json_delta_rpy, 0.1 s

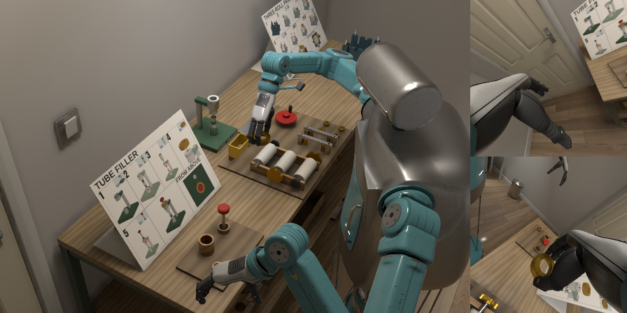R 389 -245 247, 1 0 -100, 42 91 1, 48, tips 15 13 124, 21 76 125, 4 75 125. L 431 369 284, 0 0 -100, -100 0 0, 96, tips 15 12 123, 21 -106 124, 4 -106 125. Base. Camera 379 1059 1248, 5 -77 -64, -100 -8 1

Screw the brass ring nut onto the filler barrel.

{"right": {"position": {"x": 5.4, "y": -23.1, "z": 7.6}, "rotation": {"roll": 0.0, "pitch": -0.1, "yaw": -1.9}, "grip": 0.35}}
